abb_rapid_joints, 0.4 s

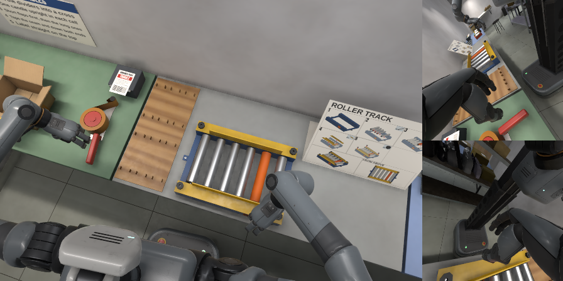R joints 16 122 -27 138 144 -76 -118, 266 -309 202, -1 1 -100, -77 63 1, 46, tips 17 16 124, 26 78 125, 6 79 125, -13 40 66. L joints -15 83 18 114 121 -84 -73, 399 383 210, 1 1 -100, 0 100 1, 43, tips 17 -17 124, 26 -76 125, 6 -76 125, -13 -40 66. Torso joints 692. Base. Camera 121 -177 1221, 35 8 -93, 21 -98 -1
T_ROB_R: MoveAbsJ [16.2,122.0,-26.9,138.4,144.2,-75.6,-117.9], vmax, fine, tool0;
T_ROB_R: g_MoveTo 46.0;
T_ROB_R: Set_thumb [17.2,16.0,123.7];
T_ROB_R: Set_index [26.4,78.3,124.8];
T_ROB_R: Set_middle [5.6,78.6,124.6];
T_ROB_R: Set_ring [-13.1,40.0,66.5];
T_ROB_L: MoveAbsJ [-14.6,83.1,17.9,113.8,120.8,-84.4,-72.7], vmax, fine, tool0;
T_ROB_L: g_MoveTo 43.0;
T_ROB_L: Set_thumb [16.8,-16.9,123.5];
T_ROB_L: Set_index [26.2,-76.4,124.6];
T_ROB_L: Set_middle [5.6,-76.3,124.8];
T_ROB_L: Set_ring [-13.1,-40.4,66.3];
Set_torso [691.9];
Set_base [0.0,0.0,0.0];

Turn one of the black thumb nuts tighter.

T_ROB_R: MoveAbsJ [25.5,85.8,-29.2,140.3,122.3,-90.3,-93.1], vmax, fine, tool0;
T_ROB_R: g_MoveTo 36.2;
T_ROB_R: Set_thumb [16.9,20.7,123.4];
T_ROB_R: Set_index [26.0,73.4,124.9];
T_ROB_R: Set_middle [5.6,73.7,124.8];
T_ROB_R: Set_ring [-13.1,40.6,66.0];
T_ROB_L: MoveAbsJ [-14.3,83.1,17.2,113.5,120.7,-84.3,-73.0], vmax, fine, tool0;
T_ROB_L: g_MoveTo 42.9;
T_ROB_L: Set_index [26.1,-76.2,124.6];
T_ROB_L: Set_ring [-13.3,-40.3,66.1];
Set_torso [693.2];
